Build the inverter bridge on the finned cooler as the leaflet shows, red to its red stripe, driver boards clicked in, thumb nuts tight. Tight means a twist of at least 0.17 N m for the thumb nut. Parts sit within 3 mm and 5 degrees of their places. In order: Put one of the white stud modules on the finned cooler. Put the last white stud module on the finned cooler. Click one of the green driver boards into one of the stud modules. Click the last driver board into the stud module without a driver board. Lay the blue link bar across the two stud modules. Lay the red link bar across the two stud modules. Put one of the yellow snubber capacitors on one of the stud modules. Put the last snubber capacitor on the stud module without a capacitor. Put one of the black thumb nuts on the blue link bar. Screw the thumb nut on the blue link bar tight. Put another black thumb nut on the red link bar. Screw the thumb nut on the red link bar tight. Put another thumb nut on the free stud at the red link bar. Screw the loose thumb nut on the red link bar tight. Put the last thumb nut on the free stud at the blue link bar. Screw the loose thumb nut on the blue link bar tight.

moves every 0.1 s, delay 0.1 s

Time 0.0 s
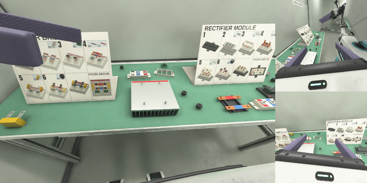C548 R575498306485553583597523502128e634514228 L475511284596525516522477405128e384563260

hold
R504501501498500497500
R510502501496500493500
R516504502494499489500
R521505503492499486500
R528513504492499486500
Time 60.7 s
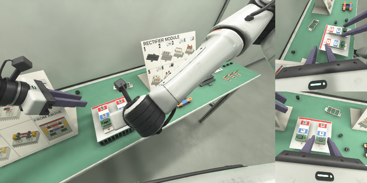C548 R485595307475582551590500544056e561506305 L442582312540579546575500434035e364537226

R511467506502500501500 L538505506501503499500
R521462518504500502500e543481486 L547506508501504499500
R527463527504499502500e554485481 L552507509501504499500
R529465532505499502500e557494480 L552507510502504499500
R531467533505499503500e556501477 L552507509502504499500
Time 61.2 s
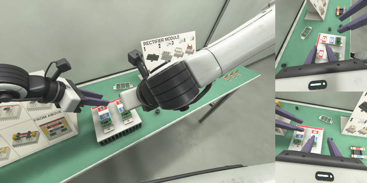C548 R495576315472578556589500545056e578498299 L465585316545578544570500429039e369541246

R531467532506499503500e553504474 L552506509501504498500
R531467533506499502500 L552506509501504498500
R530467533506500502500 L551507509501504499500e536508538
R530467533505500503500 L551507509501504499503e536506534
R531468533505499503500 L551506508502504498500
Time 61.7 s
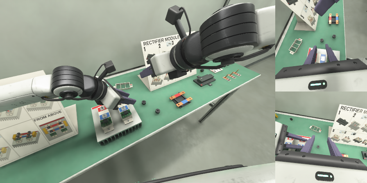C548 R512557333467570563589500546056e607501285 L494589321550576542565500424039e387546270

R531467533506499503500 L551506508502505498500
R530467532506499502500 L551507509501505499500
R525472527505499502500 L551507509501504499503
R519480520504500502500 L551507509501504498503e543505517
R511489511 L551507509501504498497e543503514
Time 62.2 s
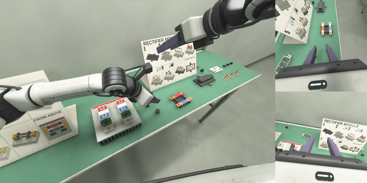C548 R527541350462563568587500548056e620509274 L523593326555574539558500418042e410551284

R503496504501500500500 L551506510502504498500
L551506509502504498500
L551507509501504498500
L551508509501504498500
L549511509501504498500
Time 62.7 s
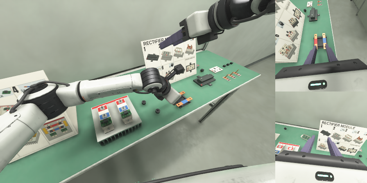C548 R529539352462562569588500548056e621510273 L552597331560572535551500414039e436553290

L534516507501503499500
L516520504
L504515503501500499500
hold
L499501501
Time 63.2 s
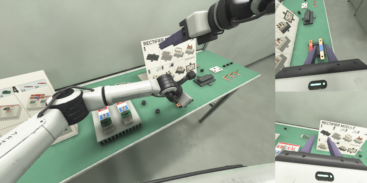C548 R529539352462562569588500548056e622510273 L565605333562571534548500412039e451556288

hold
L500501500
L503506502
L506512504
L508515504
L508516504
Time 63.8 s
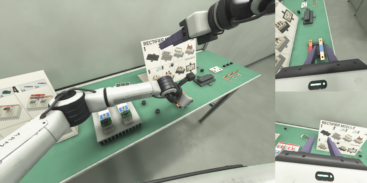C548 R529539352462562569588500548056e622510273 L566607334562571534548500412039e453558288

L506511503
hold
hold
hold
L500500500500501500470
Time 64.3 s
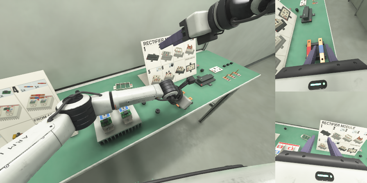C548 R529539352462562569588500548056e622510273 L569612336562571534548500412039e457560286

hold
hold
hold
L499499500
L499489500
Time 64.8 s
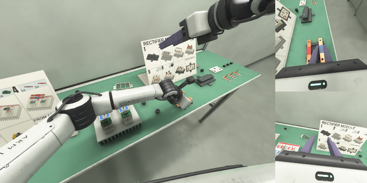C548 R529539352462562569588500548056e621510273 L569612335562571533547500412018e456559286

L499476500
L488471496
L473473493
L461480490
L455488487
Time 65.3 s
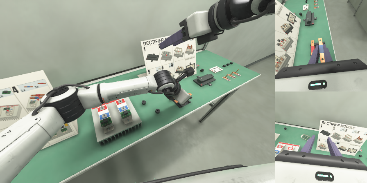C548 R529539352462561569588500548056e621510273 L560599333562571534548500412018e449555289

L453492486e450496499
L452492487499501500500
L452493487499502501500
L452493487
L452492486
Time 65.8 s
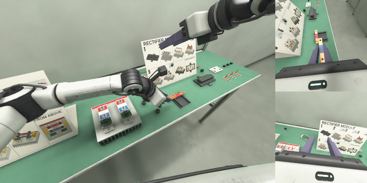C548 R529539352462562569588500548056e622510273 L534595326563571533546500411018e422553288

L452492486500501500500
L452493486e454492478
L452493486499501500500
L452492486
L452493487
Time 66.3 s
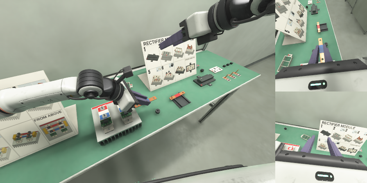C548 R529539352462562569588500548056e622510273 L508590319563570532545500411018e396550276

L453493487
L453493486499501501500
L452494486
L453496487500501500500e469488454
L466506490e480493465
